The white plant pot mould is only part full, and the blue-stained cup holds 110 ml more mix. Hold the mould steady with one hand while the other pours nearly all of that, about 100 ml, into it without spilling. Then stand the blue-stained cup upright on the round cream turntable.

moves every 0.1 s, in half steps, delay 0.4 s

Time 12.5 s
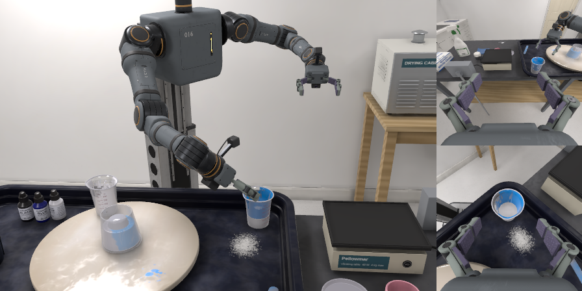C525 R513652500555571544562500422106e446613548 L582612585491526404400500510106e571591720

R541556540502500498500
R538550534
R531538527
R524530522
R517520515
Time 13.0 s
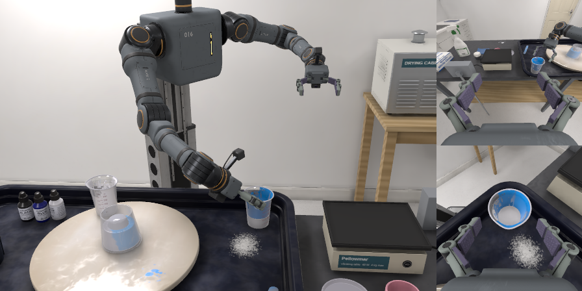C525 R520664506557568545562500421106e449618553 L582612585491526404400500510106e571591720

R510512512
R505504507
hold
hold
hold
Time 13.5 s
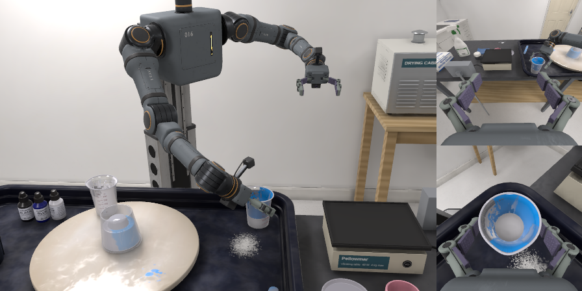C525 R526671511558568546562500421106e453618555 L582612585491526404400500510106e571591719

R496498503498500500463
hold
hold
hold
hold
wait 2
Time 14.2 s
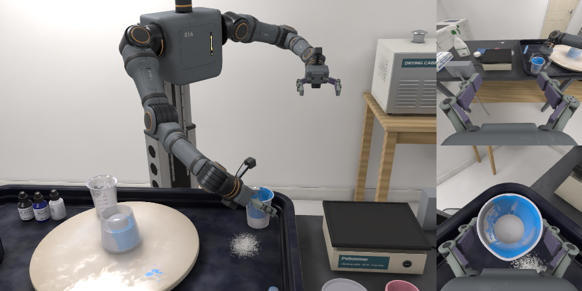C525 R526671511558568545562500421104e452619555 L582612585491526404400500510106e570591720

hold
hold
hold
R496494501502502500500 L496500503498500500500
R498486498 L498502500496500499500
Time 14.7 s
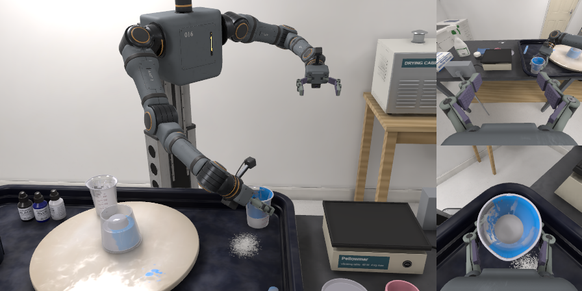C525 R526671511558568545562500421071e452619555 L582612585491526404400500510106e570591720

R499472496500506500500 L499504494494500499500
R505456495500510500500 L498508490492500499500
R516440497500516500500 L499512482488500500500
R528426497500520500500 L498518474486500500500
R545416501500526500500 L498522464486500500500
R561410504500530500500 L498524454488500500500
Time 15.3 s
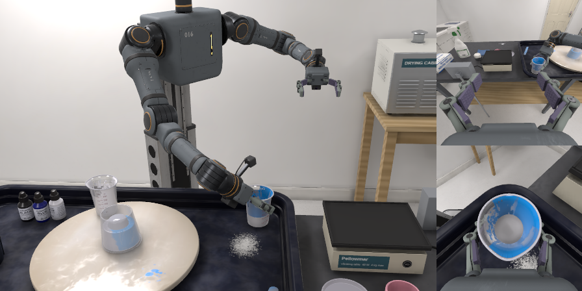C525 R526667510559568543558500419071e451620556 L582613583491522403400500510106e567602718

R579410509502534500500 L497526446488498502500
R591414513500536500500 L494526440488496502500
R600418514500536498500 L491526437488496504500
R604420515500534498500 L490524431490496502500
R606422513500532498500 L490522427492496501500
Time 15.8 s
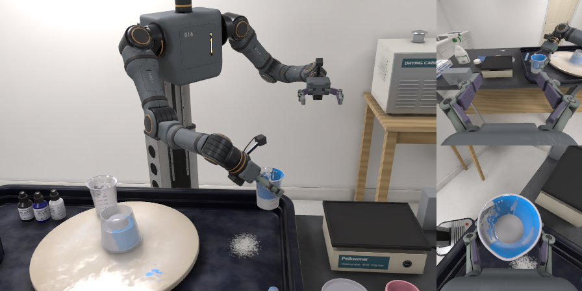C525 R539649510566569529539501408071e453623559 L582619573491512401400501510106e552629702

R604424513500530498500 L487522423492496501500
R600428514500528500500 L485522423492496501500
R592430519500526498500 L486520427
R579438521500522498500 L487516435496496501500
R561448524500520498500 L491512447496498499500
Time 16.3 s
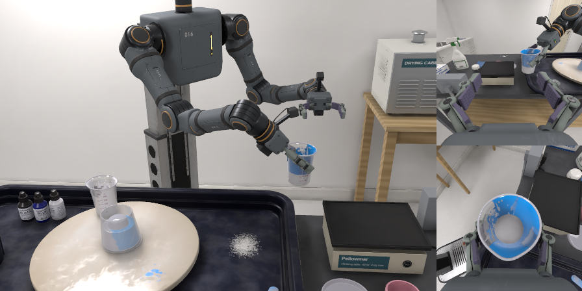C525 R562632513572569511515501401071e468618565 L580625557493504400400500507106e537642679

R540462522500514500500 L494510463
R524474520500510500500 L496506476498498498500
R510486512
L498500498
R496496503
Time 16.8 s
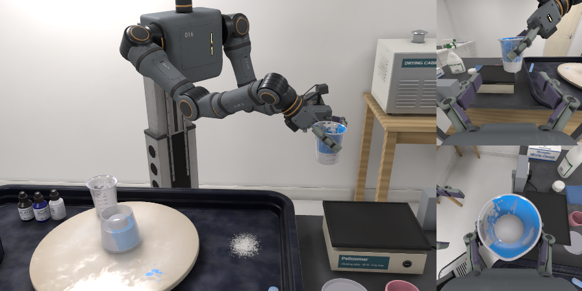C525 R577622517573569501500501400071e480610570 L578628544494500400400500506106e530643663

hold
hold
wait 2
L498498498
hold
hold
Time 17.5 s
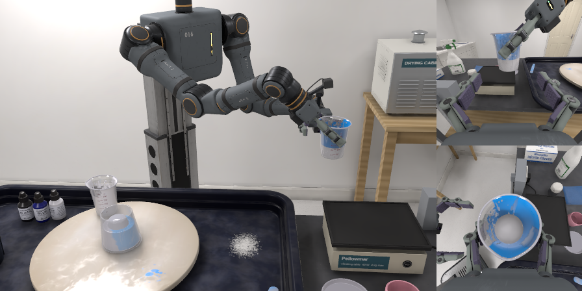C525 R579620518573569500498501400071e481610571 L578629543495500400400500505106e529643662

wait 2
L497496492500500500480
L497496480
L497496460
L499498443
L498498429500498500500
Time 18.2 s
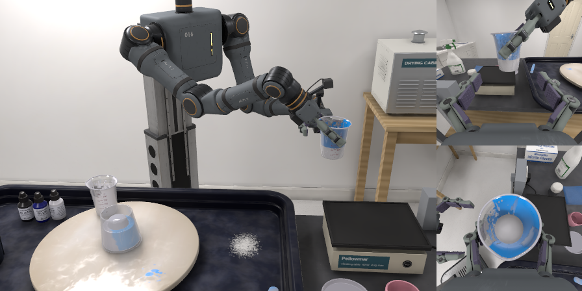C525 R579620518573569500498501400071e481610571 L578629542495500400400500505106e529643661

L497498423
L496498426
L495498434
L495496448
L495496460
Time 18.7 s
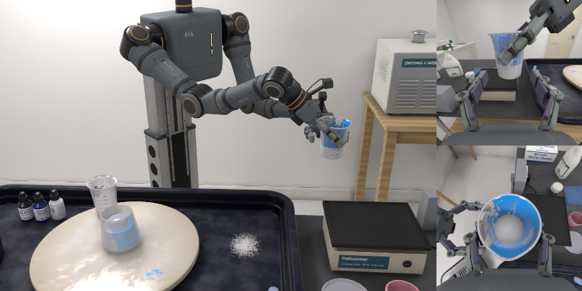C525 R579621518573569499498501400071e481610571 L578629529496499400400500504086e529639650

L498498474
L497498482
hold
hold
hold
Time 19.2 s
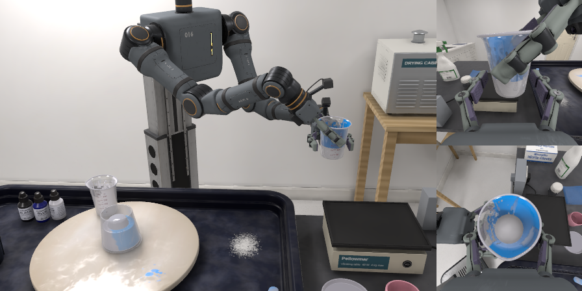C525 R579620518573569499498501400071e481610571 L577629517496500400400500504086e531634640

hold
L498496502500500500473
hold
hold
hold
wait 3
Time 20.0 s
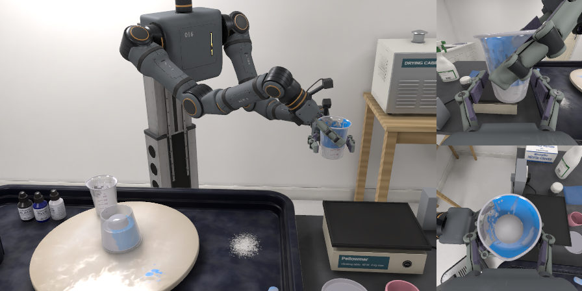C525 R579621518573569500498501400071e481610571 L577629516496500400400500504086e531633639

hold
hold
hold
hold
hold
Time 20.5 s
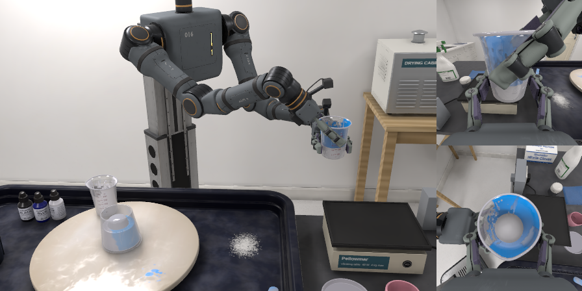C525 R579620518573568499498501400071e481610571 L577629516496500400400500504066e531633639

R497498505500500500534
hold
hold
hold
hold
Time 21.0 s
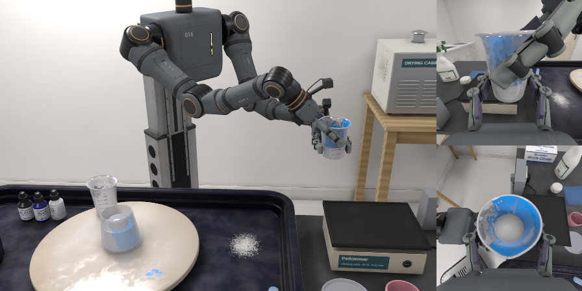C525 R579620518573568499498501400073e481610571 L577629516496500400400500504064e531633639

L496496503
hold
hold
hold
R496496503
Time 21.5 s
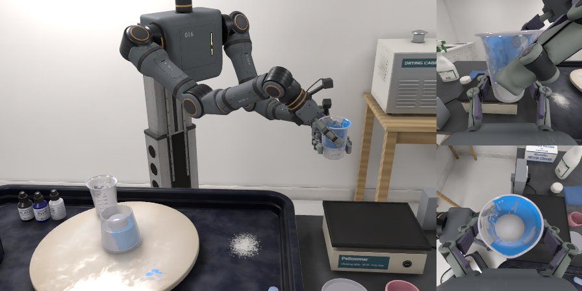C525 R579620518573569499498501400106e481610571 L577629516496500400400500504064e531633639

R492492501
R484486503
R470476503
R452464504498504500500
R429460498498510500500
R405464490498520498500
R385478477500534498500
R370498465500548498500
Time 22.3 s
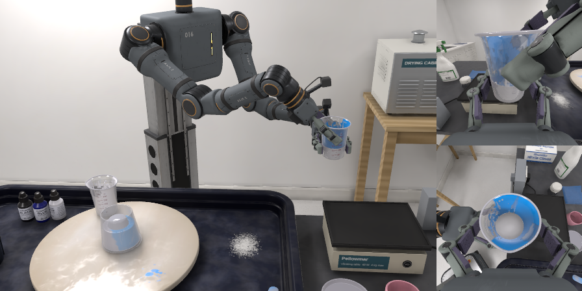C525 R575617518573568499498501400106e480612571 L577629516496500400400500504064e531633639

R363514458500556498500
R361526454500562498500
R361532456498564498500
R363536458498566498500
R364538462497566496500
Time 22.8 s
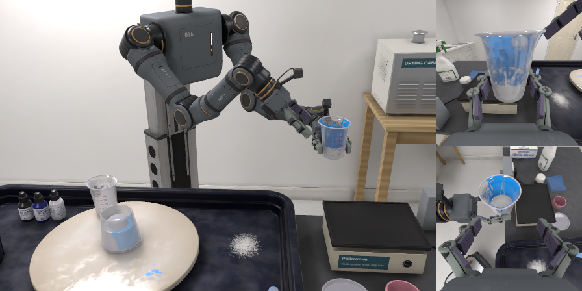C525 R550614513571567478471500404106e469625575 L577629516496500400400500504064e531633639

R365538466497568496500
R363540468496568499500
R364540472496568499500
R362540476494568499500
R363542480494568499500
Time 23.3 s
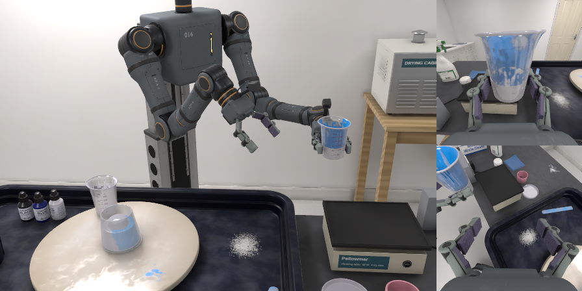C525 R524621504557565450433501425106e451638582 L577629516496500400400500504064e531633639

R362542485494568501500
R362542487494568501500
R361542493494568501500
R360544497494568501500
R359546503494568503500
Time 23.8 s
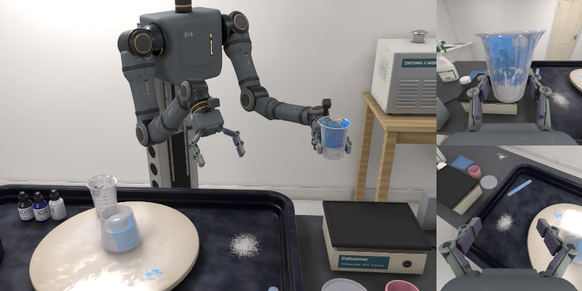C525 R491631498523562425404501471106e433643589 L577629516496500400400500504064e531633639

R358546510494568503500
R365544515494564503500
R377542517494558503500
R399536515495546505500
R425528511497534505500
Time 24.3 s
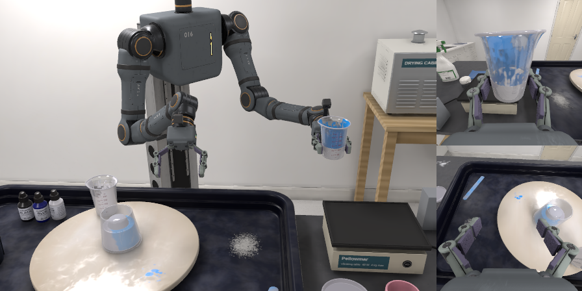C525 R461641497484559421402501521106e416643592 L577629516496500400400500504064e531633639

R455516508498520502500
R479506506
R493500505
hold
hold
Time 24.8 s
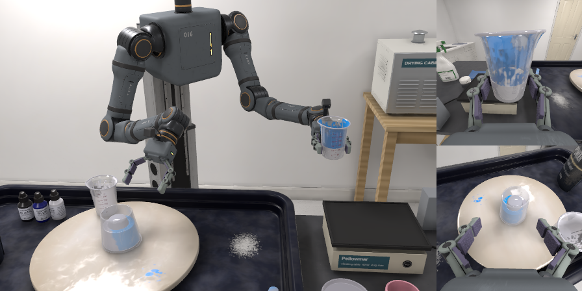C525 R441648500458556428414500550106e405640591 L577629516496500400400500504064e531633639

hold
hold
hold
R501498504
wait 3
R497502494
R491510485
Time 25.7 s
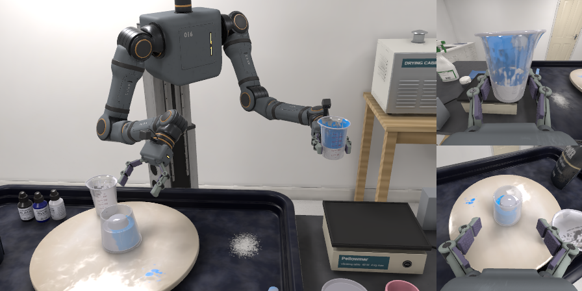C525 R440649500457556429414500552106e404640591 L577629516496500400400500504064e531633639

R485524470
R477534459500502500500
R473544448
R470546442
R471544446
R472538454
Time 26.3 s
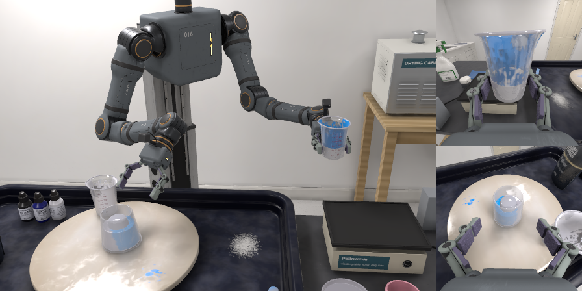C525 R439652496457556429414500552106e402638588 L577629516496500400400500504064e531633639

R476528464
R481522473
R487514482
R492508489
R495502495
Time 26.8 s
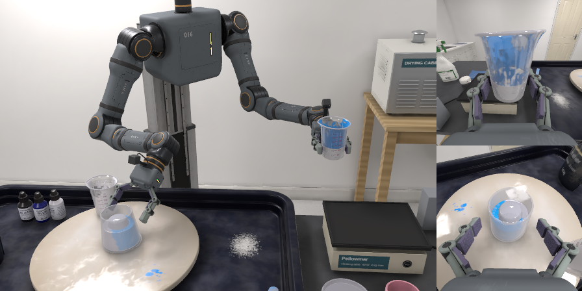C525 R432663483456556430415500553106e400635582 L577629516496500400400500504064e531633639

hold
hold
hold
R499498504500500500466
hold
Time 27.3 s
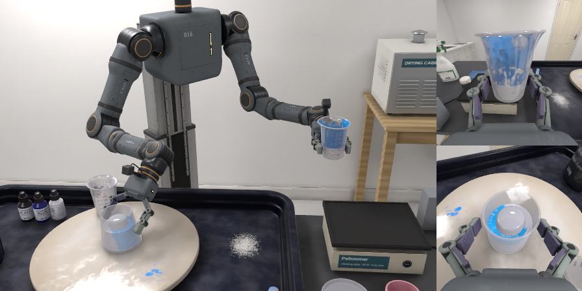C525 R430665480457556430415500552106e399634580 L577629516496500400400500504064e531633639

hold
hold
hold
hold
hold
hold
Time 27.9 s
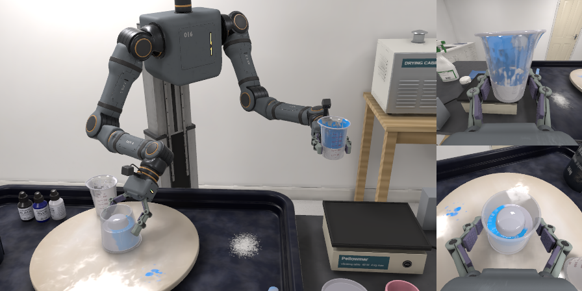C525 R430665480457556430415500552092e399634580 L577629516496500400400500504064e531633639

hold
hold
hold
hold
R500498498
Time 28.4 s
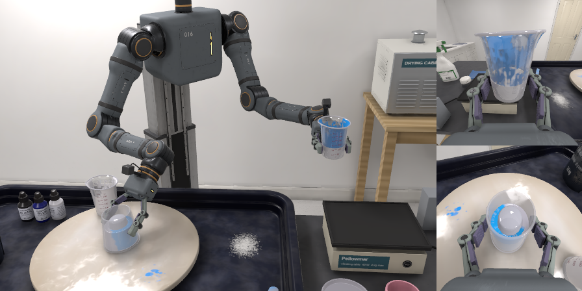C525 R430665480456556430415500553079e399634580 L577629516496500400400500504064e531633639

R502494498498498500500
R510488496498496500500
R517480495498494500500
R532472497498490500500
R545464503498484500500
R562456508498478500500
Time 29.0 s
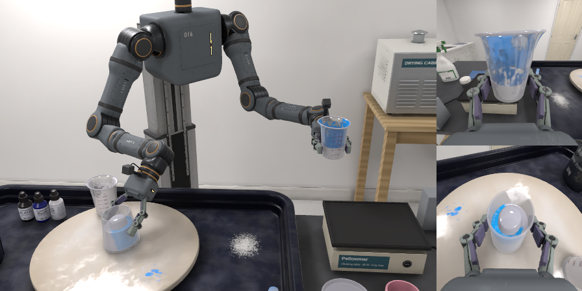C525 R430665480457556429414500552078e399634580 L577629516496500400400500504064e531633639

R575456510498472500500
R587458510498466500500
R595466510498460500500
R600470514498458500500
R600472518500456500500
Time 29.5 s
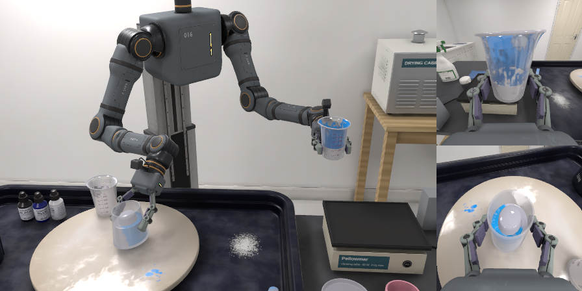C525 R441658479466556424409500541077e403636581 L577629516496500400400500504064e531633639

R601474522500456498500
R603474523500454498500
R604476525500454498500
R604474527500454500500
R604474529498456500500
